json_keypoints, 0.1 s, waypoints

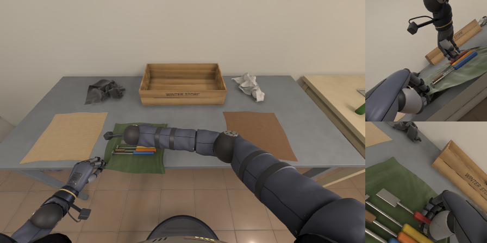R 508 186 20, 0 0 -100, 100 5 0, 12, tips 15 35 124, 21 61 125, 4 62 125, -13 61 122, -28 59 109. L 374 344 19, 60 -15 -79, -78 14 -61, 0, tips 14 -47 122, 22 -55 126, 4 -54 125, -12 -49 122, -27 -51 110. Base. Head 0 50. Camera 127 0 616, 64 0 -77, 0 -100 0
{"right": {"points": [507.8, 185.8, 139.8, 492.1, 185.4, 19.7, 523.8, 186.8, 19.8], "thumb": [15.0, 34.6, 123.8], "index": [21.1, 61.0, 125.0], "middle": [3.9, 61.6, 125.0], "ring": [-12.5, 61.0, 122.0], "little": [-27.6, 58.8, 109.1]}, "left": {"points": [302.5, 361.9, 113.6, 366.3, 345.5, 12.8, 381.8, 342.6, 25.1], "thumb": [13.8, -46.8, 121.9], "index": [21.5, -54.9, 126.1], "middle": [4.3, -54.3, 124.6], "ring": [-12.4, -49.1, 121.9], "little": [-27.3, -50.9, 109.6]}, "base": [0.0, 0.0, 0.000], "head": [0.001, 0.873]}

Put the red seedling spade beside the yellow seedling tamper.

{"right": {"points": [509.0, 185.8, 139.6, 490.2, 185.2, 19.6, 527.9, 187.3, 19.6], "thumb": [15.2, 30.8, 123.9], "index": [21.2, 64.6, 125.3], "middle": [3.9, 64.8, 125.2], "ring": [-12.6, 64.0, 122.1], "little": [-27.6, 61.8, 109.1]}, "left": {"points": [302.4, 362.5, 113.7, 366.3, 346.0, 12.9, 381.8, 343.2, 25.2], "thumb": [17.7, -63.4, 113.7], "index": [19.9, -39.6, 119.2], "middle": [4.7, -48.3, 121.7], "ring": [-12.4, -49.0, 121.9], "little": [-27.0, -51.8, 109.5]}, "base": [-0.4, 0.0, 0.000], "head": [0.001, 0.877]}
